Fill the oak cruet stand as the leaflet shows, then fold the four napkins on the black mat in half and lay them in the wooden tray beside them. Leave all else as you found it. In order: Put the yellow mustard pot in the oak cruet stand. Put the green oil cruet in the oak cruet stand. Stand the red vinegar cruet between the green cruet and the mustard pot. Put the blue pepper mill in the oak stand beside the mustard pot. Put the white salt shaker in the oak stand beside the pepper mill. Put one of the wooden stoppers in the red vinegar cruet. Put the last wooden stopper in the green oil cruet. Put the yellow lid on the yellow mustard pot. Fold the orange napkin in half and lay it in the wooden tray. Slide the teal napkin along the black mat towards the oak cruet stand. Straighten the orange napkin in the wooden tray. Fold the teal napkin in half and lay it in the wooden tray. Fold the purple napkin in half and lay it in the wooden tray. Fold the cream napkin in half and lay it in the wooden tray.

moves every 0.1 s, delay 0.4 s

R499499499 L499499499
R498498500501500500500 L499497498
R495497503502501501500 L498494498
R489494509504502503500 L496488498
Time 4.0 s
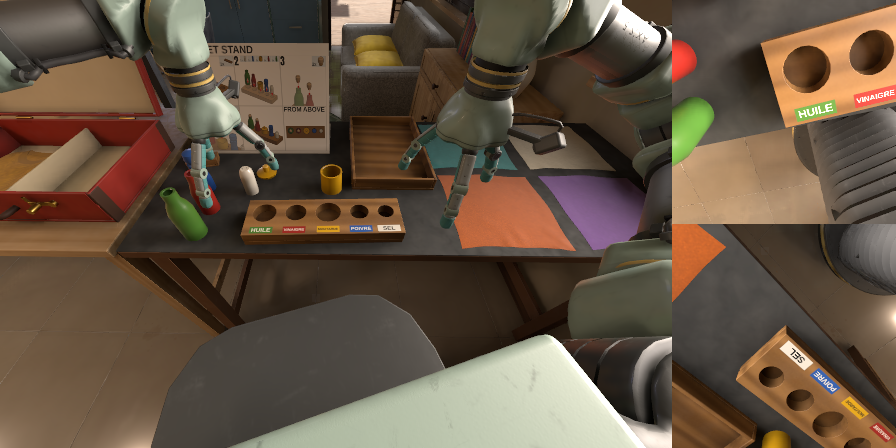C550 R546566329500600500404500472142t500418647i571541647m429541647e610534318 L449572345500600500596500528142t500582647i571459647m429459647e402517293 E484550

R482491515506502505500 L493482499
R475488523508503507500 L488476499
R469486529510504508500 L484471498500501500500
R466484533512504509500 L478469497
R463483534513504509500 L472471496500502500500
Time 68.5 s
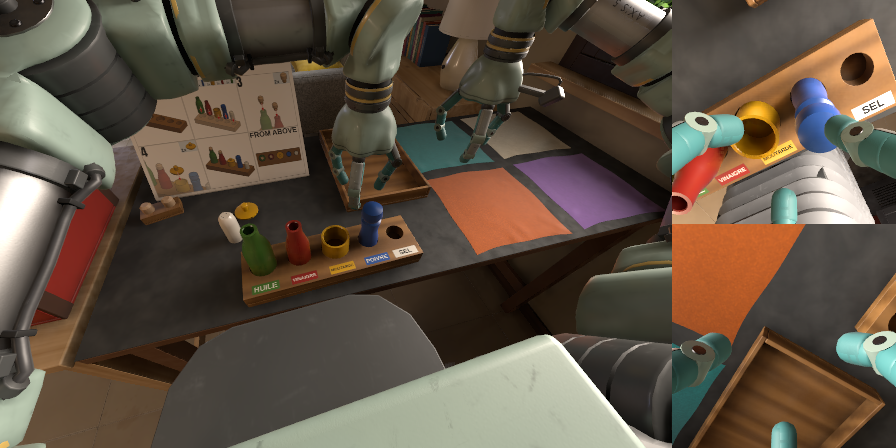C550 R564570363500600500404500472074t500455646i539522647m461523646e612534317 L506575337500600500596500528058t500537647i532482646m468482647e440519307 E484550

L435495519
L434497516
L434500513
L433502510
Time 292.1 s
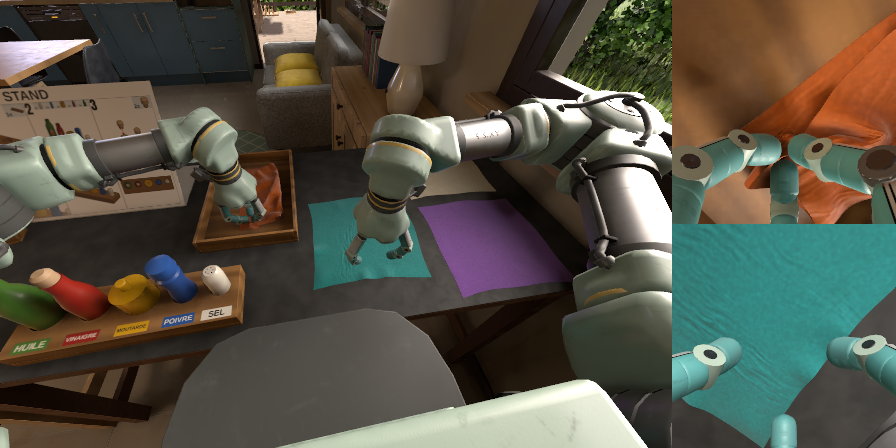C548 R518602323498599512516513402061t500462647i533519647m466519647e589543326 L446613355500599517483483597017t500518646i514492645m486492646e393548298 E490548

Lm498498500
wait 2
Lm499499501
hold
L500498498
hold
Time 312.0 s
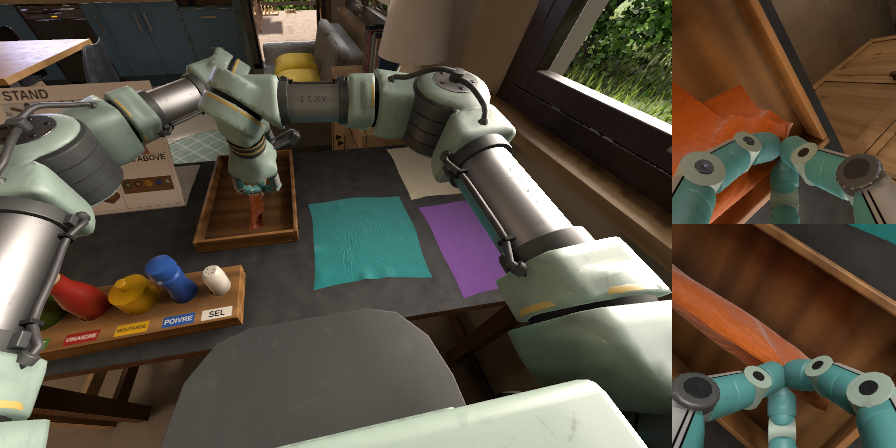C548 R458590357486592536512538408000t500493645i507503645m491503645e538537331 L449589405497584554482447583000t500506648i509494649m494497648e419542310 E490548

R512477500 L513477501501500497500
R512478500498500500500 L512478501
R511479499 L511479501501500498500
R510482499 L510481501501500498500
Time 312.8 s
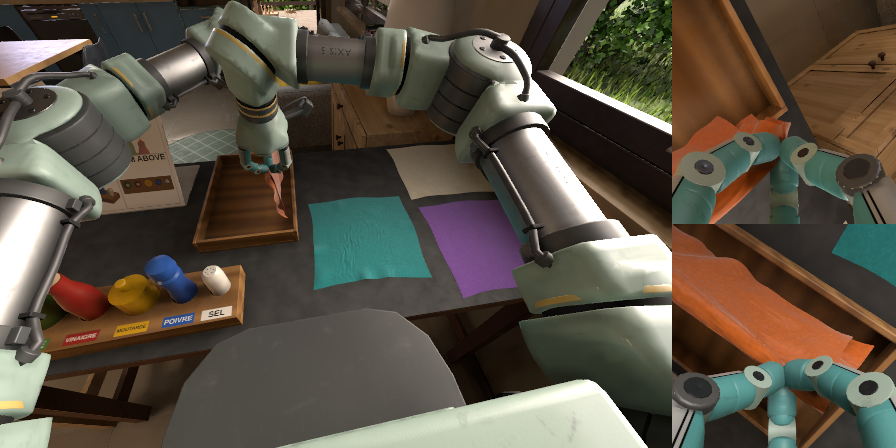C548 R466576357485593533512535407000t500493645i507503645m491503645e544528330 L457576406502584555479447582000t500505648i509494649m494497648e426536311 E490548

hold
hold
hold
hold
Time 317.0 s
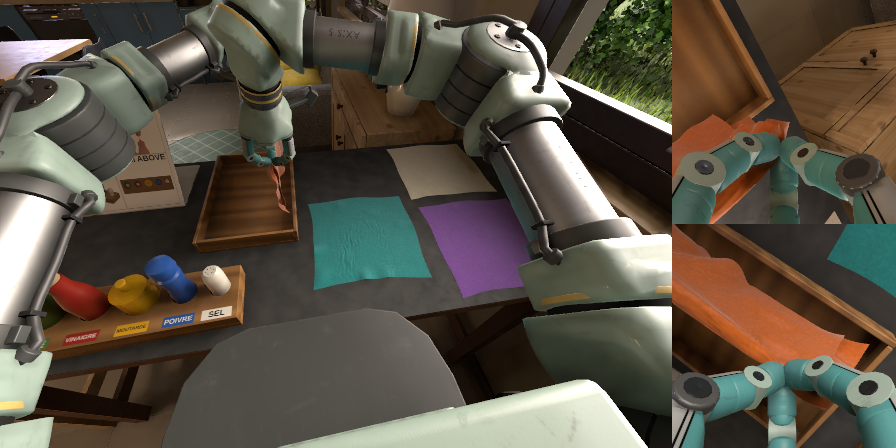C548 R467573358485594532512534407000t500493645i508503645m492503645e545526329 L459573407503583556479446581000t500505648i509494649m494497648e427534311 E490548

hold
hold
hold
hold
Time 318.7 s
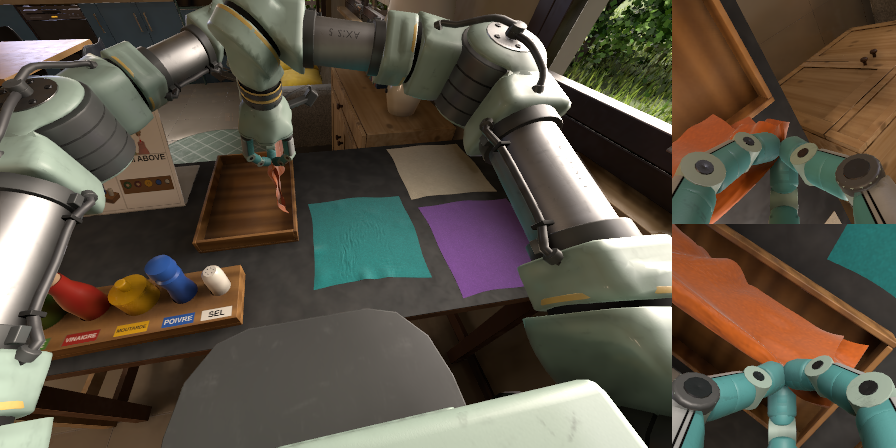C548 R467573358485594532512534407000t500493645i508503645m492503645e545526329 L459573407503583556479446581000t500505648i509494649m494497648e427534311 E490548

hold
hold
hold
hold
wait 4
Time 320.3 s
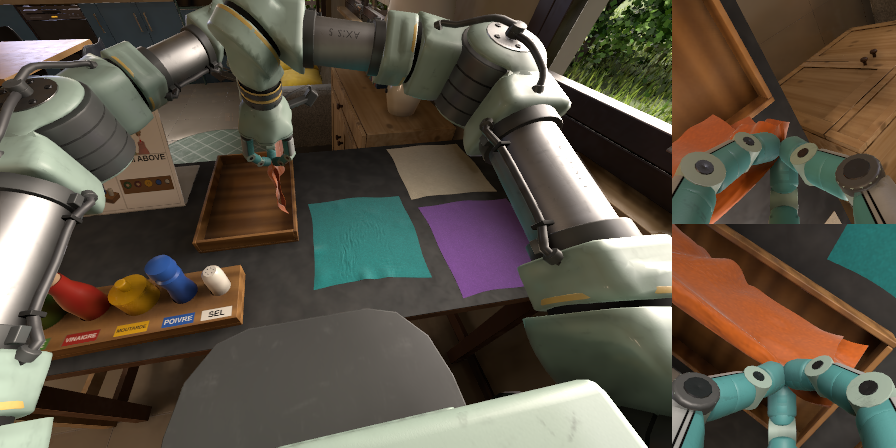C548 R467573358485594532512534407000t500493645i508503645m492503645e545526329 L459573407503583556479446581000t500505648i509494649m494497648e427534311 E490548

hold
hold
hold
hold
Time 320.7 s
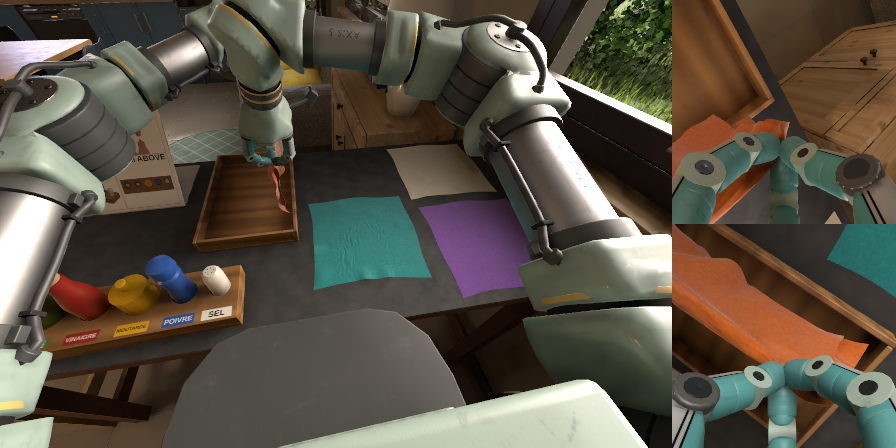C548 R467573358485594532512534407000t500493645i508503645m492503645e545526329 L459573407503583556479446581000t500505648i509494649m494497648e427534311 E490548

hold
hold
hold
hold
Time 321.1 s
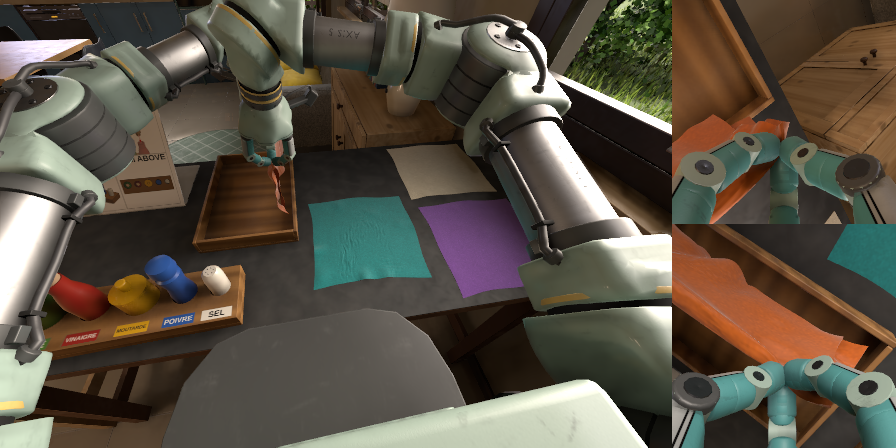C548 R467573358485594532512534407000t500493645i508503645m492503645e545526329 L459573407503583556479446581000t500505648i509494649m494497648e427534311 E490548

hold
hold
hold
hold
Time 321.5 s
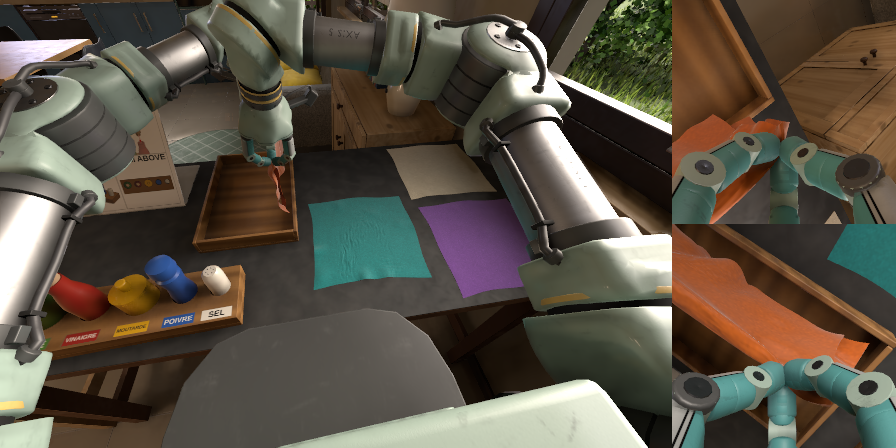C548 R467573358485594532512534407000t500493645i508503645m492503645e545526329 L459573407503583556479446581000t500505648i509494649m494497648e427534311 E490548

hold
R502498499 L502498499
R505498500 L505498500
R509498501 L509498500501500499500
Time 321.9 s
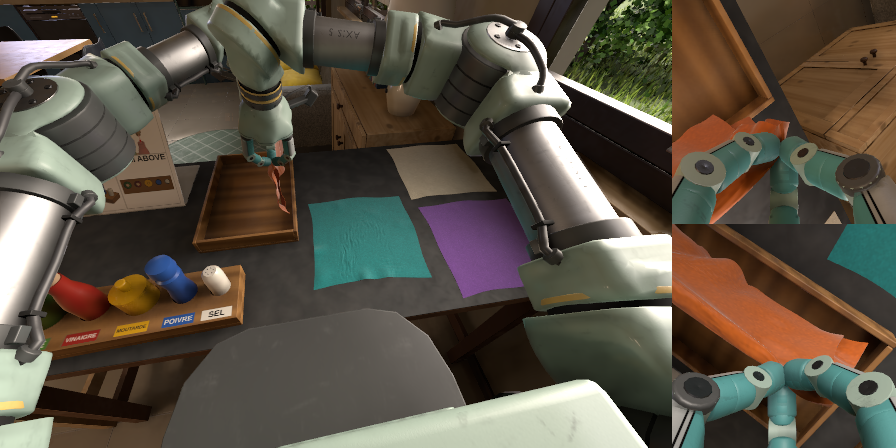C548 R467573358485594532512534407000t500493645i508503645m491503645e545526329 L459573407503583556479446581000t500505648i509494649m494497648e427534311 E490548

R514499502 L513499501501500498500
R518499503 L517499502502500497500
R521499503 L520499503502499497500
R522499503 L522499503502499497500
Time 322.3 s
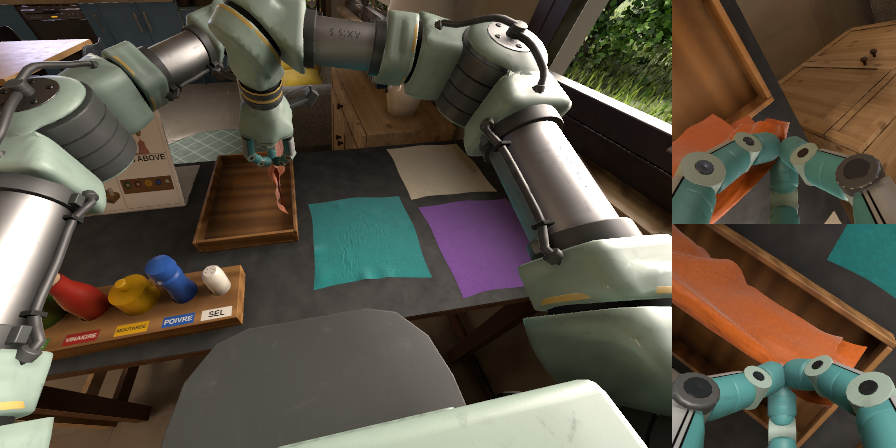C548 R468573358485594532512534407000t500493645i508503645m491503645e546526329 L459573407503583556479446581000t500505648i509494649m494497648e428534311 E490548

R522499504 L522500503502500497500
R520501503 L520502503502500497500
R517504503 L517505503502500498500
R512510502 L512510502
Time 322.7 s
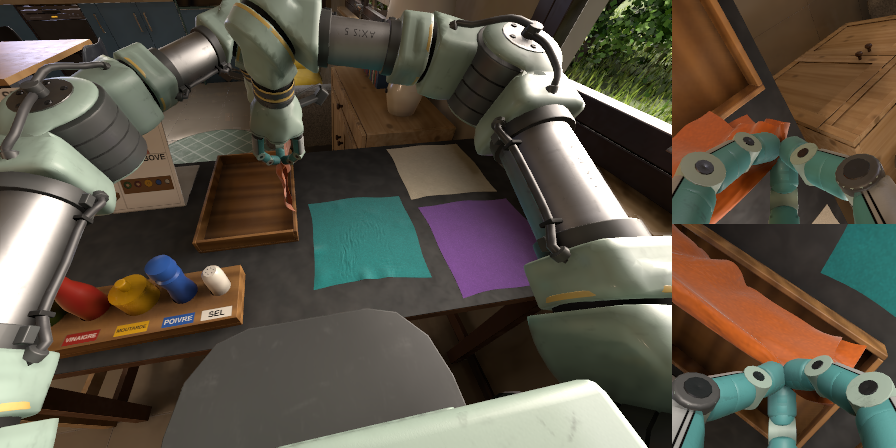C548 R473573359485593532512534407000t500493645i508503645m492503645e552527330 L465573408505582557477445580000t500505648i509494649m494497648e432535312 E490548

R508514502501500500500 L507514501
R504518501 L503517500501500499500
R501520500501500501500 L500520500
R497520499 L497520499501500500500
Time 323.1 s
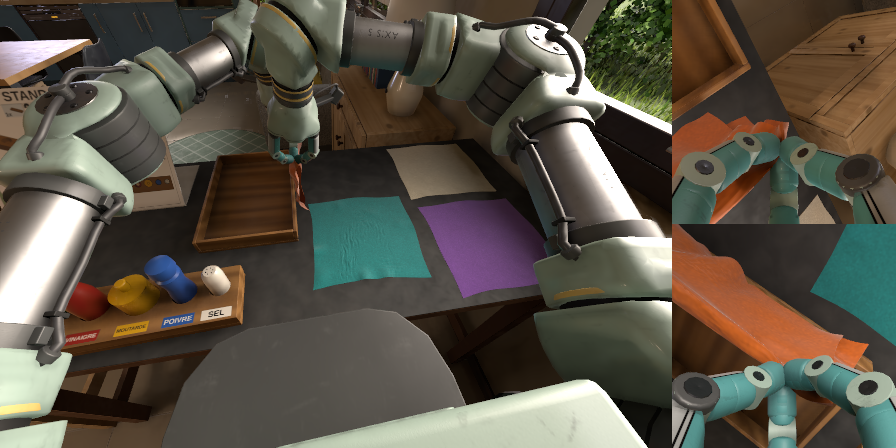C548 R479574361485593532512534407000t500493645i508503645m491503645e557528330 L471574410507581559475445579000t500505648i509494649m494497648e436537313 E490548

R494519499501500501500 L494518499
R490515498501500501500 L490516498500500502500
R486513497501500502500 L486513497500500502500
R483511496501500502500 L483511496500500503500
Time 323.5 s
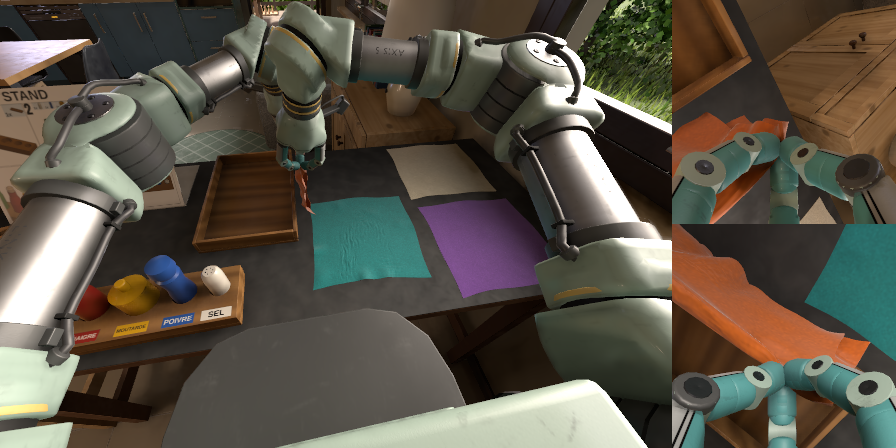C548 R481580361485593533512535407000t500493645i508503645m491503645e559532331 L472580411508580559475444579000t500505648i509494649m494497648e435541313 E490548

R481510496501500503500 L480510496500500503500
R480509496502500503500 L479509496499500503500
R479509496 L479509496499500503500
R479509496502500503500 L479509496499500503500
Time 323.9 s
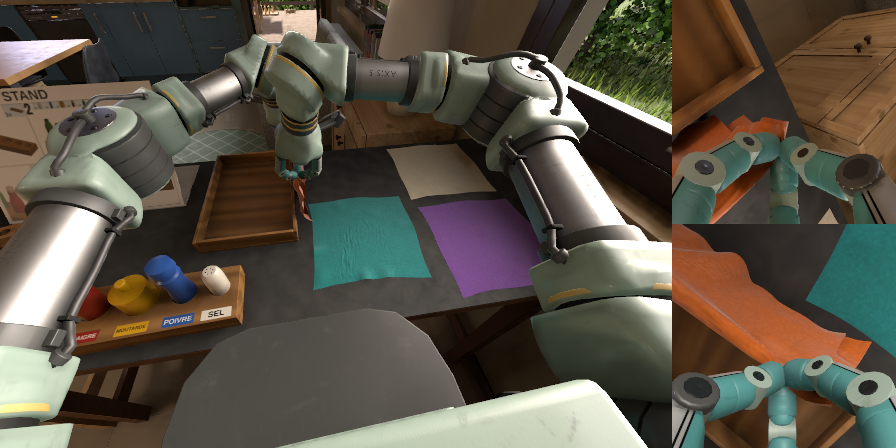C548 R477585361483593534511536407000t500493645i508503645m492503645e556536332 L469585411506580559476444579000t500505648i509494649m494497648e432544313 E490548

R480510496501500503500 L480509496499500504500
R480510496501500503500 L480509496499500504500
R480510496501501504500 L480510495499500504500
R480510495 L480510495499500504500
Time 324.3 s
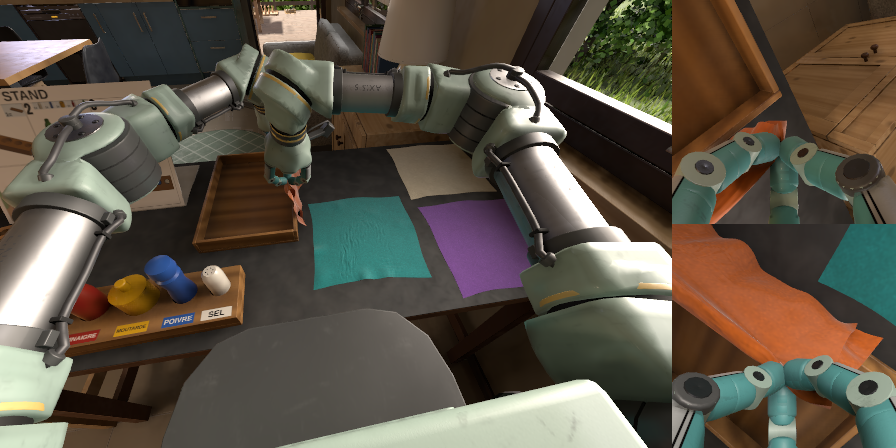C548 R471589361481591536510538408000t500493645i508503645m492503645e551539333 L463589410503581559478443579000t500505648i509494649m494497648e427545312 E490548

R481511495501500504500 L480510495499500504500
R481510495501500504500 L481510495499500504500
R481511495501500504500 L481510495499500504500
R481511495501500504500 L481511495499500504500
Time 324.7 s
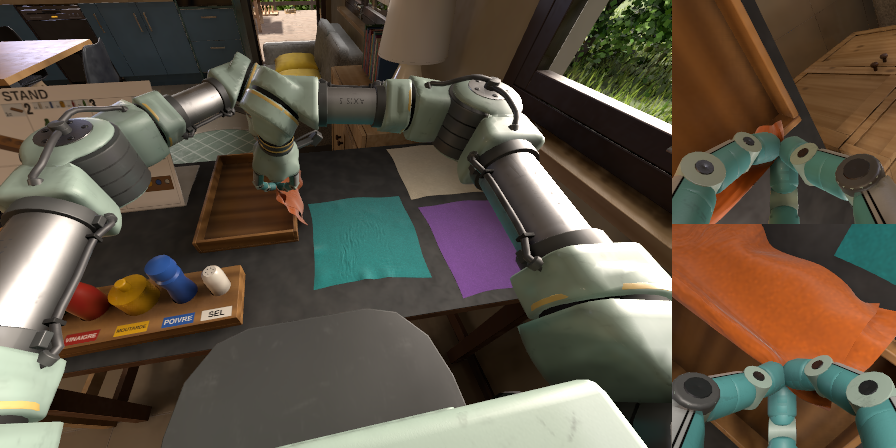C548 R464593360478590537508539408000t500493645i508503645m492503645e547543333 L456592409500582558480443580000t500505648i509494649m494497648e423546312 E490548

R480511495501500504500e485518499 L481511495499500504500
R481511495e485519499 L481511495499500504500
R481511495500500503500e485519499 L480511495498500504500
R481509496500500503500e485515498 L481510496498500505500
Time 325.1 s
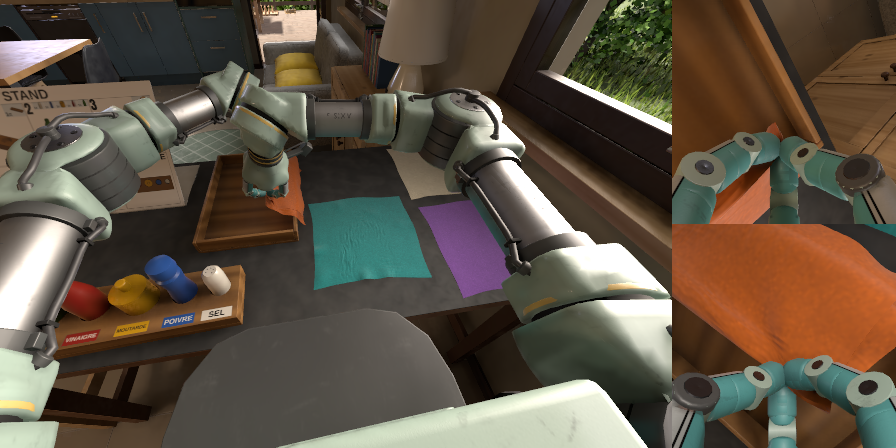C548 R458597359474589537506540409000t500493645i508503645m492503645e543547333 L449596408496582557483444581000t500505648i509494649m494497648e420547311 E490548

R482512496500501503500 L482512495498500505500
R482512495501500503500 L482512495499500505500
R482512495501500503500 L481510496499500505500
R481511495501500503500 L481510496499500505500
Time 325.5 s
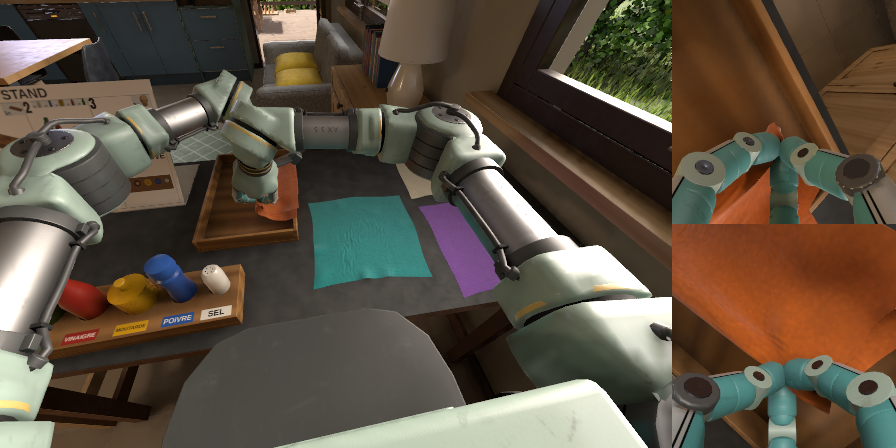C548 R451600357471588538505541409000t500493645i508503645m492503645e538551332 L443599407493583555485444582000t500505648i509494649m494497648e417548310 E490548

R482511495500500503500 L482511495499500505500
R483510496 L484511495499500505500
R485509497500500502500 L486509496499500504500
R489506497 L490506497499500503500
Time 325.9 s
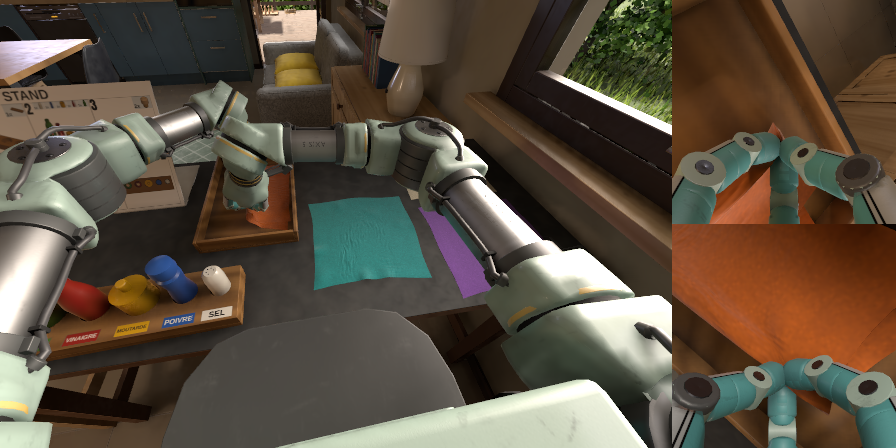C548 R445605356468587538504541409000t500493645i508503645m492503645e533556331 L437604406488583554488445583000t500505648i509494649m494497648e415550309 E490548

R493504497500500502500 L493504497
L496501498499500502500
hold
hold
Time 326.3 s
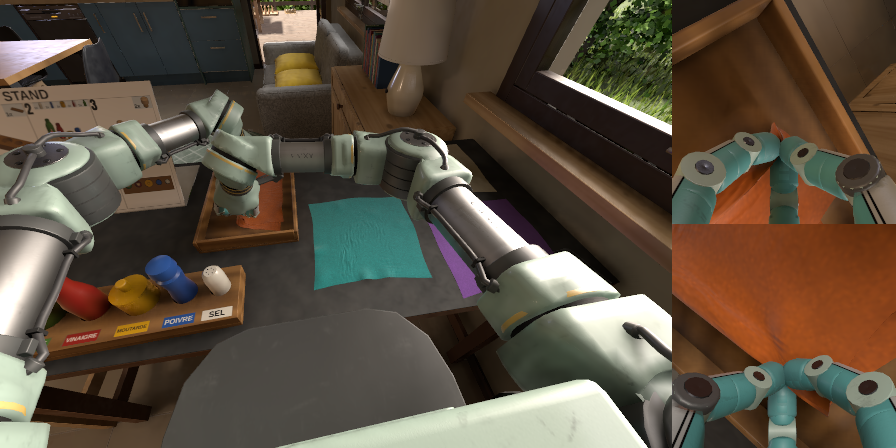C548 R439608356467586538503541409000t500493645i508503645m492503645e529559330 L431608405484583553491445583000t500505648i509494649m494497648e413552309 E490548

R501499499
hold
hold
R500499499 L500499498
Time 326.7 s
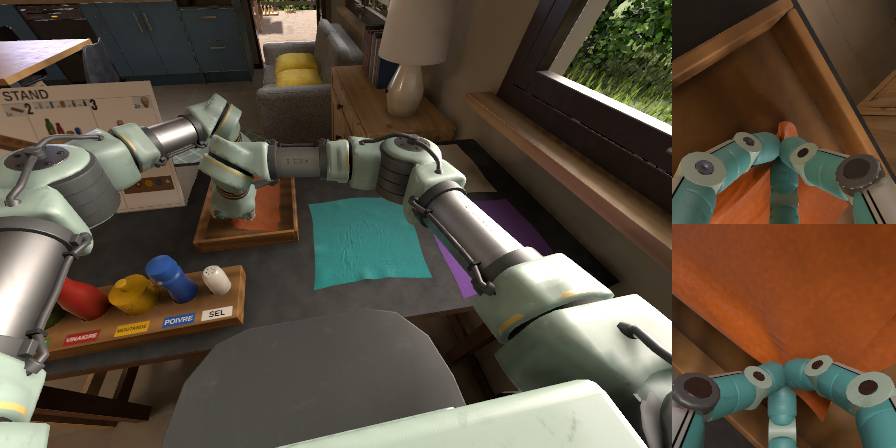C548 R438609355465586538502541409000t500493645i508503645m492504645e529560330 L430609405483584552492446584000t500505648i509494649m494497648e413552309 E490548

R500500499 L500500498
R498501498 L498502498
R498502498 L497503498
R497502498 L497502498
L498501498
hold
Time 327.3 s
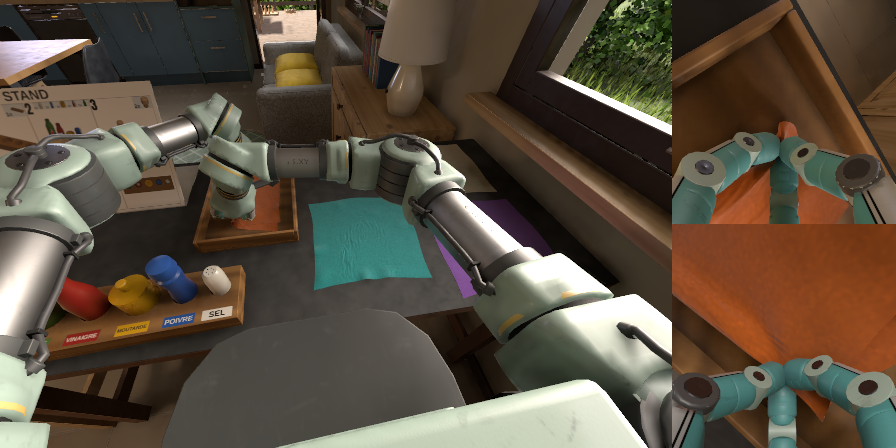C548 R438610355465586538502541409000t500493645i508503645m492504645e528561330 L429609405482584552492446584000t500505648i509494649m494497648e413552309 E490548

R500499499
hold
hold
hold
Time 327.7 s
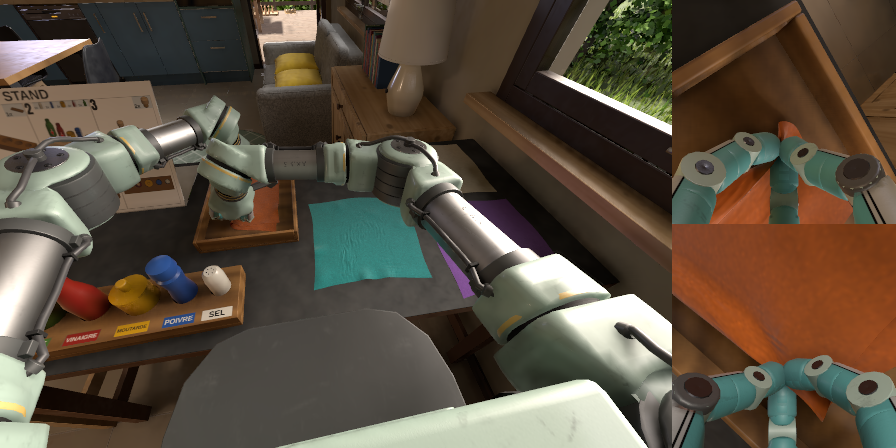C548 R437611355465586538502541409000t500493645i508503645m492504645e527561330 L428611404482584552492446584000t500505648i509494649m494497648e412553308 E490548

R500498498 L500498499
Rt500502498i495499497m506498497 Lt500493495i488508492m509505493
R499497498t500493501i504504500m497503500 L499498498t500505498i499501496m498499497
R499497499t500485501i511508501m490507501 L499498498t500517500i509496498m488493499
R498497499t500485502i512508502m488508502 L498497498t500517500i511494499m486491500
R499497499i510506502 L498497498t500514500i512494500
R499497499i505503501m495503501 L498497498t500505499i506497500
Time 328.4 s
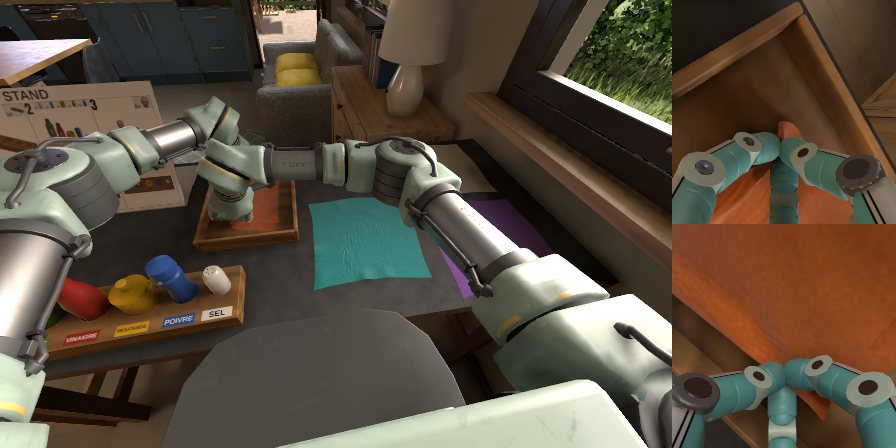C548 R436611355465586538502541409000t500493645i508503645m492504645e527561330 L428611404482584552492446584000t500506647i509494649m494497647e412553308 E490548

R499497499 L498498498m498499500
R499497499
R499497499 L499498498
hold
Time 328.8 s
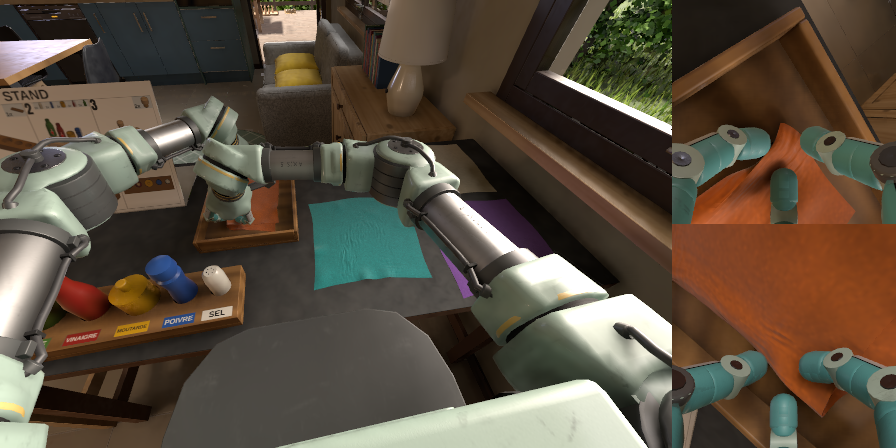C548 R435610355465586538502541409028t500478647i519511647m481511646e526561329 L427611404482584552492446584028t500523647i519489647m481489647e412553308 E490548

hold
hold
R501496499 L501496498
R501494499 L501493498
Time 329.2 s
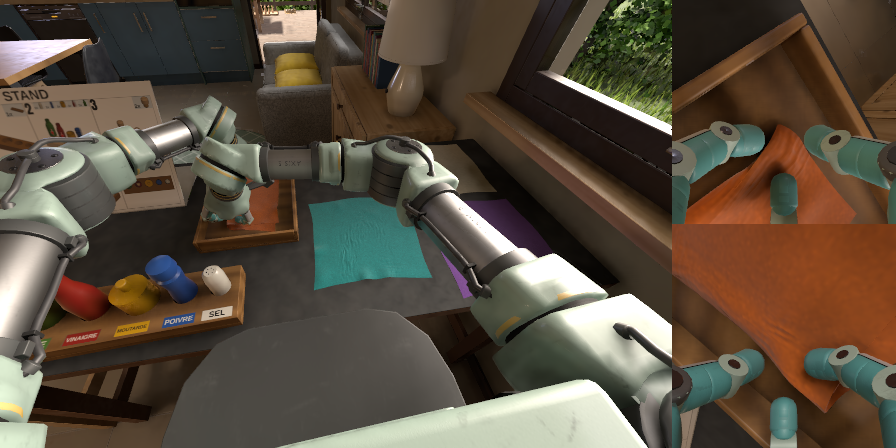C548 R435610355465586538502541409030t500477647i520512647m480511646e525560329 L426610404482584552492446584030t500523646i520489647m480488647e411553308 E490548

R501490498 L501489499
R501486498 L501486499
R501484499 L501484499
R501483499 L501484498
R501486499 L501486498
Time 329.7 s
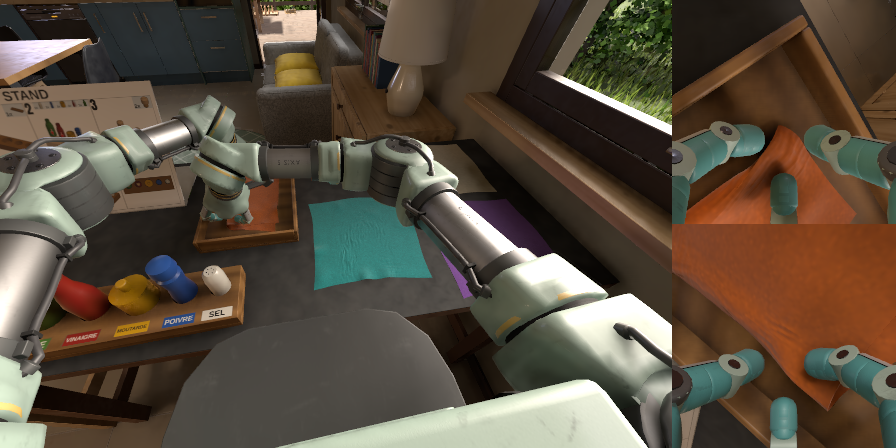C548 R435609355465586538502541409030t500477647i520512647m480511646e525560329 L426610404482584552492446584030t500523646i520489647m480488647e411552308 E490548

R501488499 L501488498
hold
hold
hold
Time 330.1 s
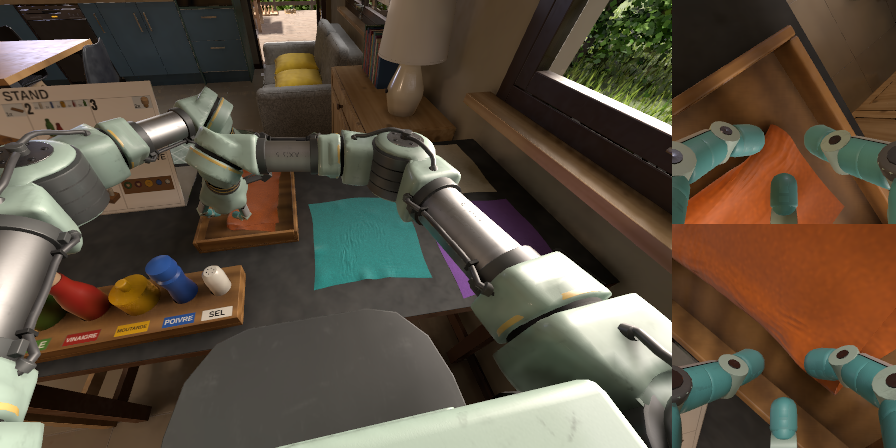C548 R434605354465586538502541409030t500477647i520512647m480511646e525556329 L426605404483584552492446584030t500523646i520489647m480488647e411549307 E490548

hold
R504497499t500491500i507504500m493504500 L501498499
R508494498500500499500t500485500i513507500m487508500 L502497499
R516490496499500499500i512507500m488507500 L503496498500500499500
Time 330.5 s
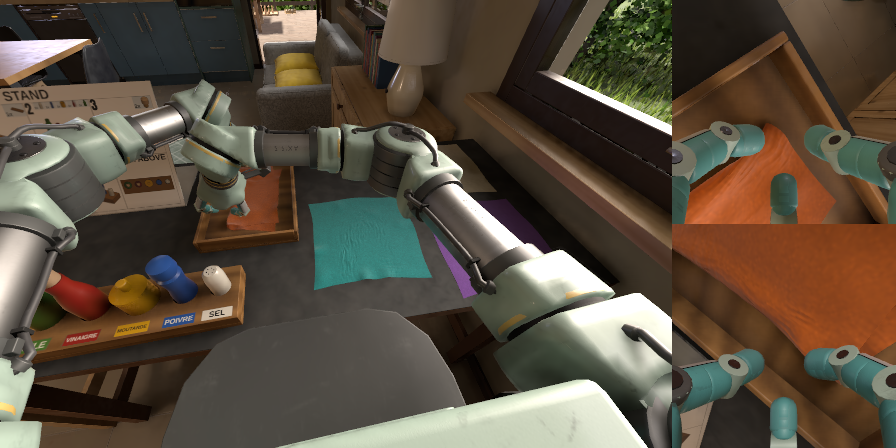C548 R434603354465586538502541409030t500477647i520512647m480511646e525555329 L426603404482584552492446584030t500523646i520489647m480488647e411548307 E490548

R522486494498500498500 L504495498500501499500
R529481492497499498500 L504495498
R534478491497499498500 L505494498500502499500
R539478490496498497500 L506493498
R542480488496499496500 L507491498499502498500
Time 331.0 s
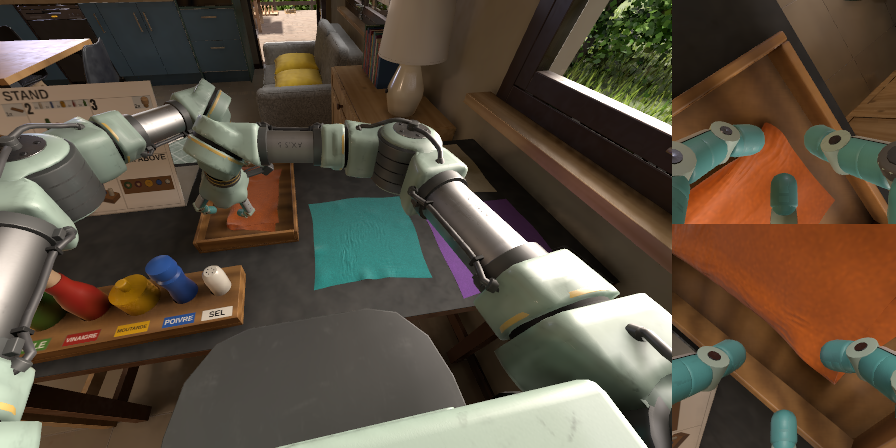C548 R438600354466586537502541409058t500463647i532518647m468518647e528554330 L427603404483584552492446584030t500523646i520489647m480488647e411548307 E490548

R546484486496498494500 L508490498499502498500
R549488483495499493500 L509490498499503498500
R553491481495499492500 L509490498500503498500
R555493480494499492500 L509490498500503498500
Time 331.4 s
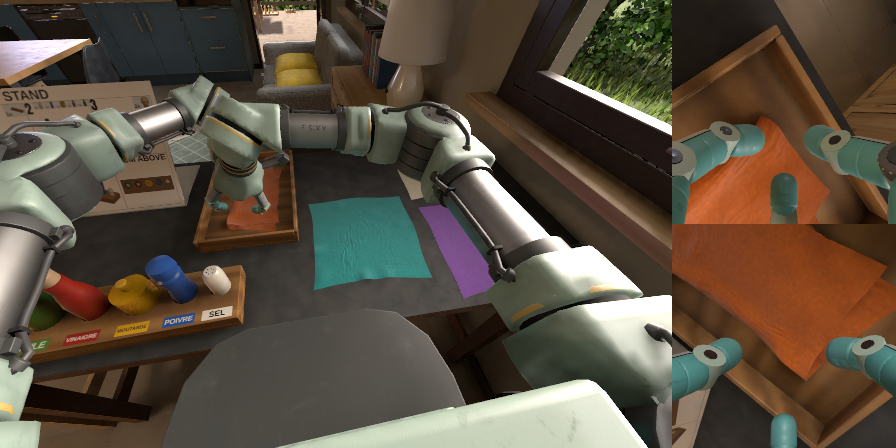C548 R450594351468589534505537407060t500462647i533519647m467519647e538548332 L428601404485584552493447584030t500523646i520489647m480488647e411547307 E490548

R556494479494498492500 L508489498499503498500
R556495479494498491500 L508489498499503498500
R555496479495499491500 L508490498499503498500
R554499479495499491500 L509490497500503498500
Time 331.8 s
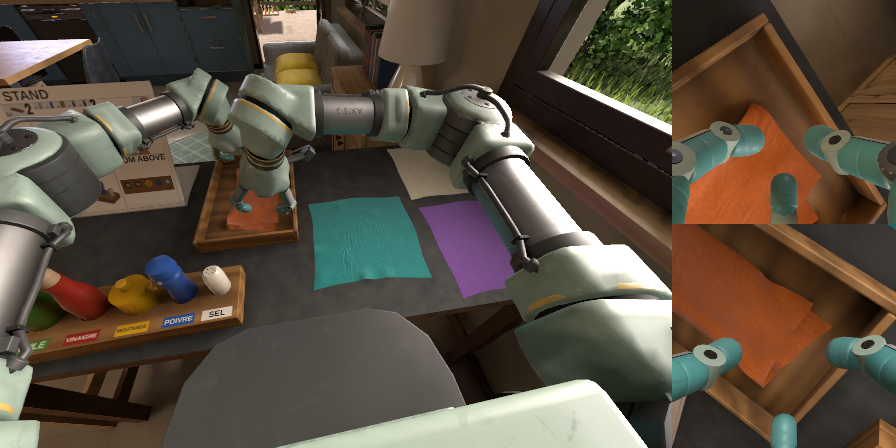C548 R466591345475592529509532406060t500462647i533519647m467519647e550543333 L431598404489585552494447585030t500523646i520489647m480488647e411546307 E490548

R552503478495500492500 L508490497500503498500
R550507478495500493500 L508490497500503498500
R548512477495500494500 L508490498499503498500
R546516478495499494500 L507491498499503498500
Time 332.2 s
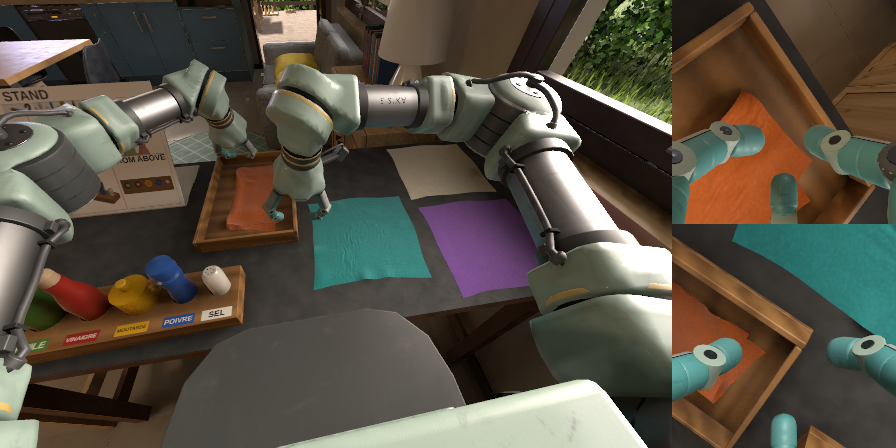C548 R484590338483596523513525404060t500462647i533519647m467519647e563539332 L433596404492586551496448586030t500523646i520489647m480488647e411544307 E490548

R545518477496499494500 L507491498
R544518478496500494500 L506493498500502498500
R541516479496500494500 L505493498
R537514481496500495500 L503495498500502499500
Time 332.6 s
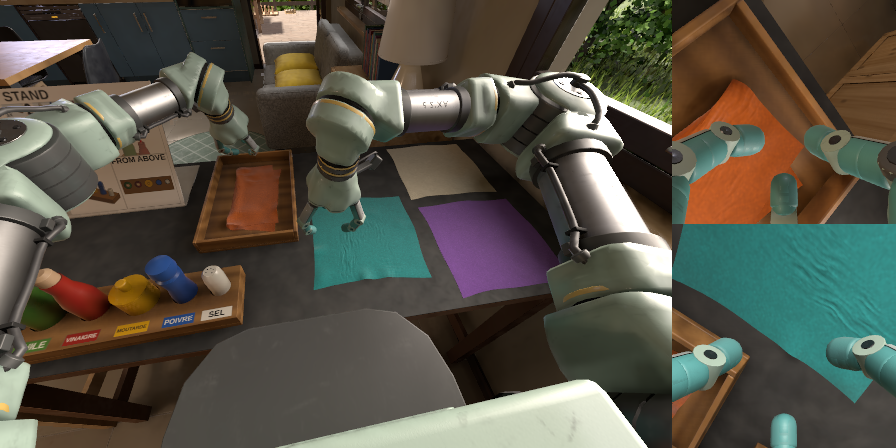C548 R500594332490598518515519403060t500462647i533519647m467519647e575540330 L436593403496586551497449586030t500523646i520489647m480488647e411543307 E490548

R528511485 L502496498500501499500
R520507489498500497500 L502497498
R511504494
hold
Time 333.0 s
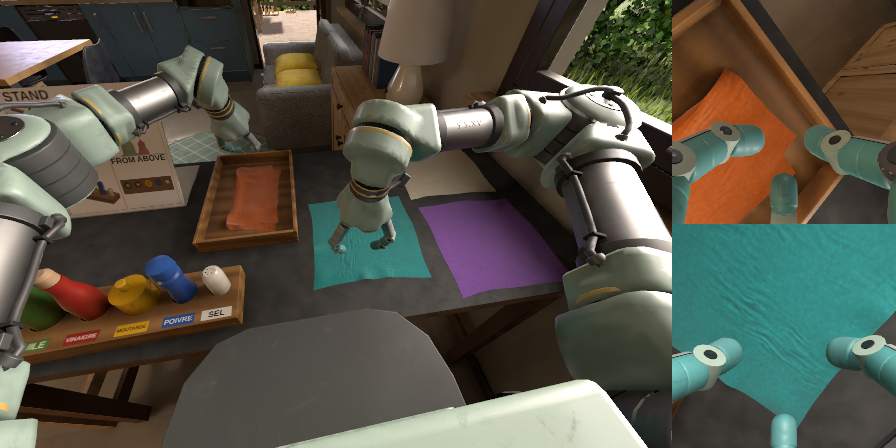C548 R513600325496599514516514402060t500462647i533519647m467519647e585543327 L437591403498586551498449586030t500523646i520489647m480488647e412542307 E490548

hold
hold
hold
hold
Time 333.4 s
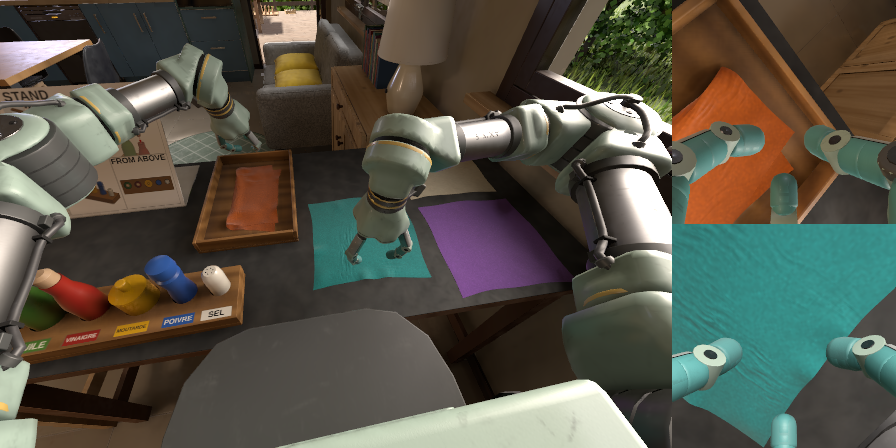C548 R519602323498599512517512402060t500462647i533519647m467519647e589544326 L438591403499586551498449586030t500523646i520489647m480488647e411542307 E490548

R499499499
R498499499
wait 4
L501501500500502500500t500507500i506496500m494497500
L504503501500504500500
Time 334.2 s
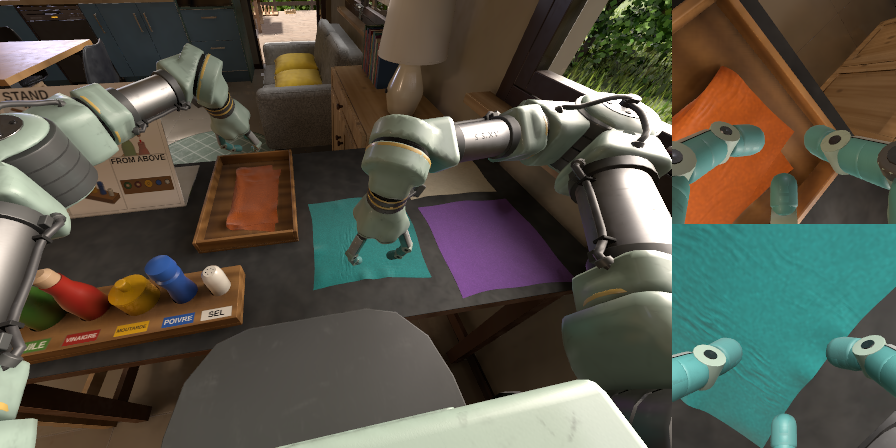C548 R518602323498599512517512402060t500462647i533519647m467519647e588544326 L438591403499586551498449586030t500523646i520489647m480488647e412542307 E490548

L508509504501508500500
L512513507501511499500
L515517509502513499500
L516518510502514499500
L517519510503515500500
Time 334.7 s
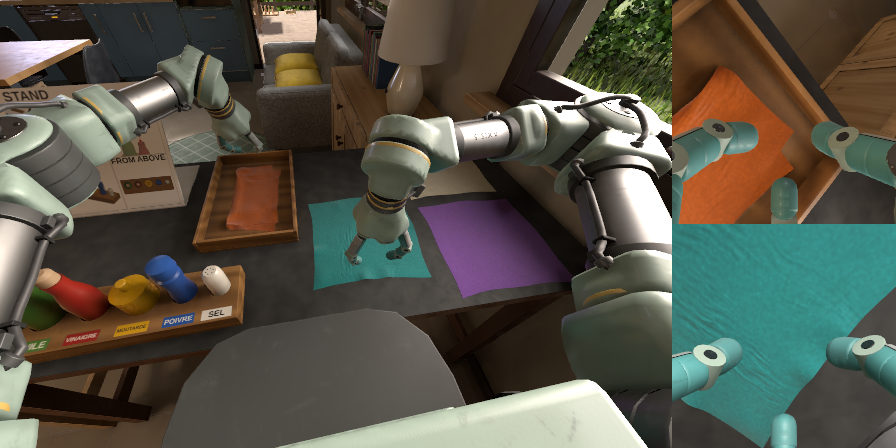C548 R518602323498599512517512402060t500462647i533519647m467519647e588544326 L439592404501586551502449586042t500530646i525485647m475486647e412543308 E490548

L517519510503515500500
L516519509503514500500
L514518507503512499500
L510517505503509499500
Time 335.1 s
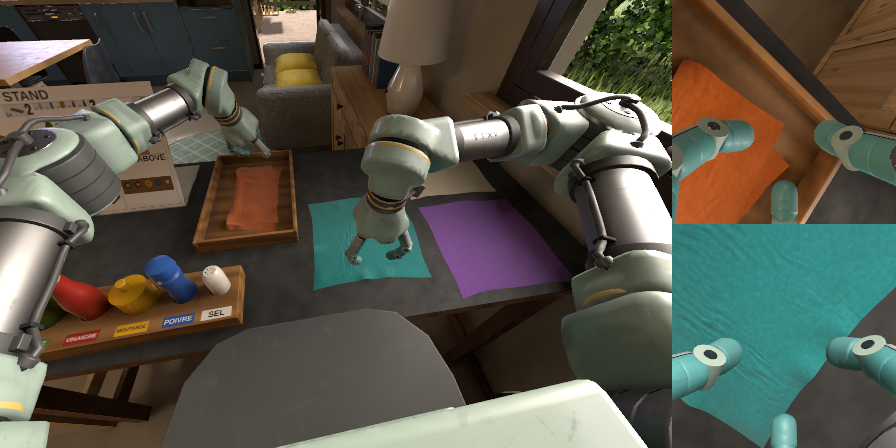C548 R518602323498599512517512402060t500462647i533519647m467519647e588544326 L444598408510585551514448584044t500530646i526485647m474485647e416549310 E490548

L506515502
L503513500501503500500
L501513498
L500511498
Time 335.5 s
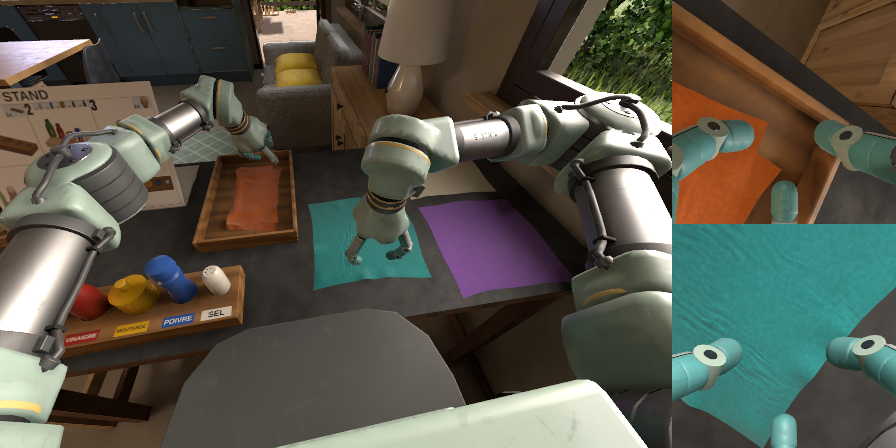C548 R518602323498599512517512402060t500462647i533519647m467519647e588544326 L449604411517584552526445580044t500530646i526485647m474485647e421554311 E490548

L500509498
L500506498
L500505497
L500503497
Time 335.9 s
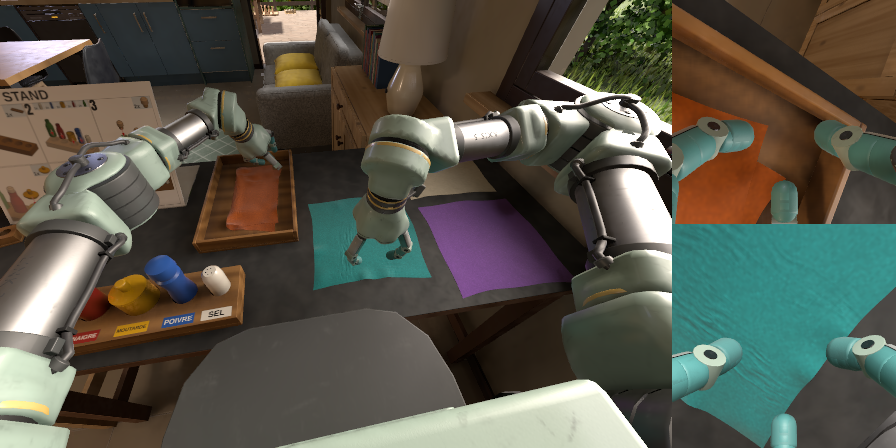C548 R518602323498599512517512402060t500462647i533519647m467519647e588544326 L450609411519583552528445579044t500530646i526485647m474485647e422557312 E490548

L500502497
hold
hold
Lt500492500i493504500m508504500
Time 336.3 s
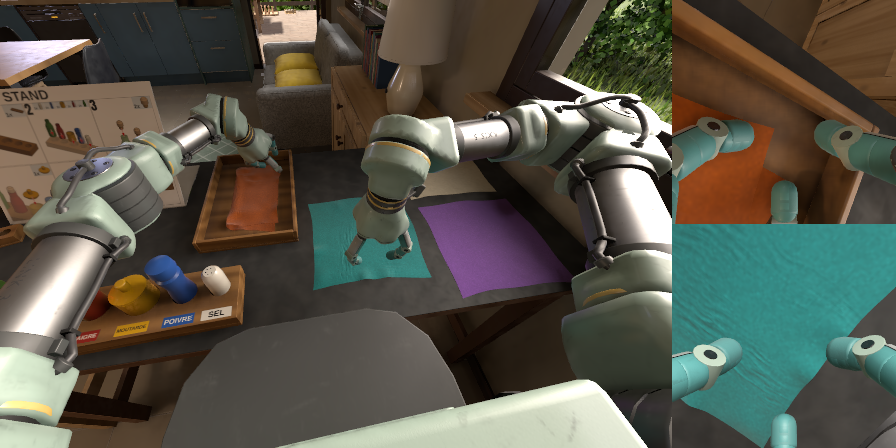C548 R518602323498599512517512402060t500462647i533519647m467519647e588544326 L450611411519583552528445579044t500530646i526485647m474485647e422559312 E490548

L501500497t500489500i490505500m510505500
L502501496t500496500i498501500m502500500
L502500495t500496499i494503498m506503498
L502500495t500495498i493504497m508504497
L502500495
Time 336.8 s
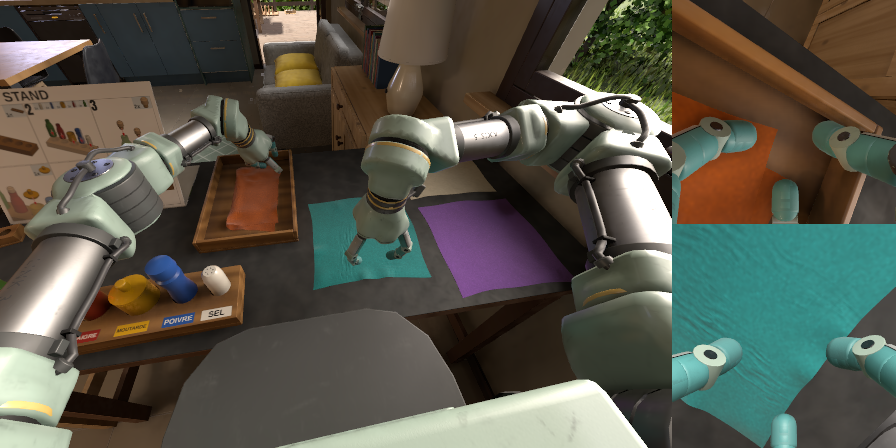C548 R518602323498599512517512402060t500462647i533519647m467519647e588544326 L450612411519583552528445579032t500524646i521488646m479489647e422559312 E490548

L503499495
L503499495t500501502i502498502m498498502
L502499495t500502501i502498501m498499501
L502499496t500498499i497501499m503502499
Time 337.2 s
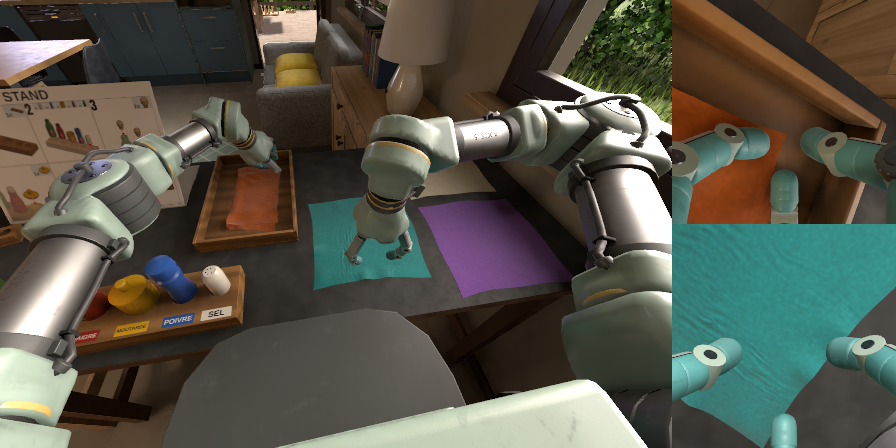C548 R518602323498599512517512402060t500462647i533519647m467519647e588544326 L451612410519583552528445579017t500518645i514492644m486492644e421559311 E490548

L501499496t500500501i501499501m500500501
Lt500497499i497502499m503502499
Lt500497499i497502499m503502499
Lt500501500i503498502m496498501
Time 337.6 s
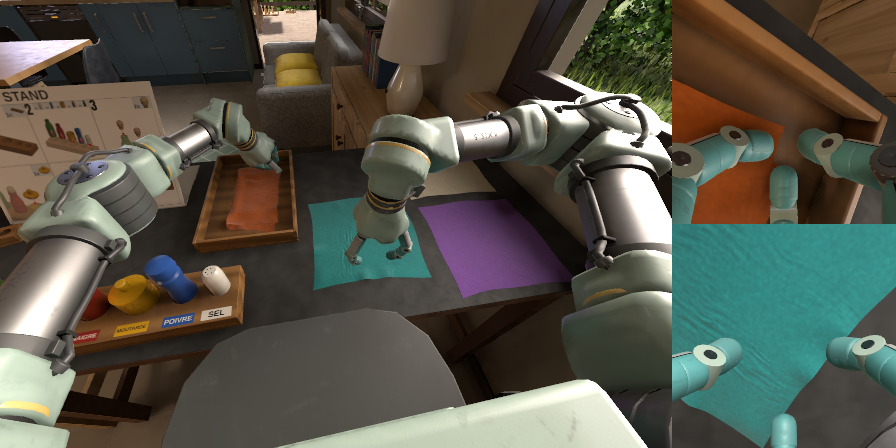C548 R518602323498599512517512402060t500462647i533519647m467519647e588544326 L452613410519583552528445579017t500518645i514492645m487492645e420559311 E490548

Lt500503502m495497502
Lt500503502
hold
Li503498502
